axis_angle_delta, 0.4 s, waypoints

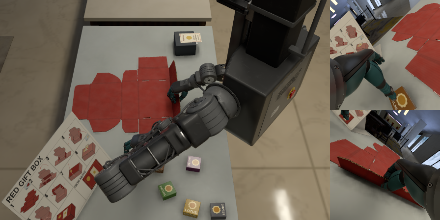R 404 -77 46, 13 10 -99, 77 61 17, 0, tips 14 42 125, 21 53 121, 5 55 120, -13 57 121. L 317 256 84, 0 0 -100, -89 -45 0, 96, tips 15 12 123, 21 -106 124, 4 -106 125, -12 -107 122. Base. Camera -321 872 1416, 41 -49 -77, -76 -65 1

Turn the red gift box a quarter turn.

right position: 0.3 3.0 -0.4; rotation: 0.11 0.09 -0.99 9.4; gripper: 0.0; thumb: 0.5 2.9 -1.4; index: -0.1 -1.2 -0.6; middle: 0.0 -1.1 -0.6; ring: 0.0 0.1 0.1
left position: 0.0 0.0 -0.1; thumb: 0.0 -0.1 0.0; index: 0.0 0.1 0.1; middle: 0.0 0.0 0.0; ring: 0.0 0.0 0.0
base: 0.0 0.0 0.0
